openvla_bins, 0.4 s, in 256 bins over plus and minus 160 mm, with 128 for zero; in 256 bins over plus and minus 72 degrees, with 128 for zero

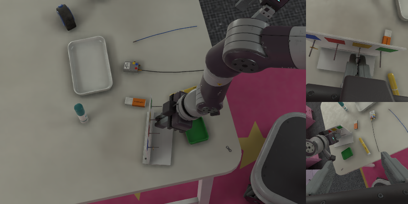R 232 -215 1299, -58 56 59, 2 -71 70, 94. L 23 55 1416, -51 30 80, 9 -91 40, 7. Camera 1400, -6 -41 -91

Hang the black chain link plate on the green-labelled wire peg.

128 128 128 128 128 128 255 142 127 125 128 128 128 13
